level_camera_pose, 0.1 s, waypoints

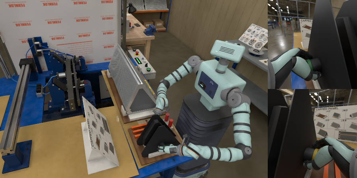R 196 967 775, 23 68 -70, -95 0 -31, 39, tips 13 14 104, 18 65 105, 3 65 105. L 236 968 655, -23 68 69, 95 0 31, 39, tips 13 -14 105, 18 -66 105, 3 -65 106. Base. Camera 1984, 3 62 78, 100 -5 0
R549742444523568430405500469039t500500500i500500500m500500500 L559742414477568569595500531039t500500500i500500500m500500500 B500500500

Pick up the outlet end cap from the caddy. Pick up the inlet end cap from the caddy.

R549739444523568431405500468024t501525494i499483497m501489497 L559739414477569569595500532024t503468490i499522495m501512497 B500501500
